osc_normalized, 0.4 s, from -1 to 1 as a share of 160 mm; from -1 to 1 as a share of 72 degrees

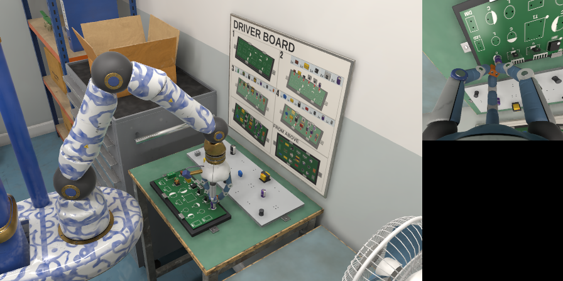R 454 -57 66, 1 1 -100, 56 83 2, 13, tips 0 -13 146, 14 7 146, -13 7 147. Base. Camera 92 -901 879, 32 77 -55, 92 -38 -1

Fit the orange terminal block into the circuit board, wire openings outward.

[-0.184, -0.110, -0.063, 0.001, 0.009, -0.473, 1.00, 0.000, 0.000, 0.000, 0.000, 0.000, 0.000, 0.000, 0.000, 0.000, 0.000, 0.000, 0.000]
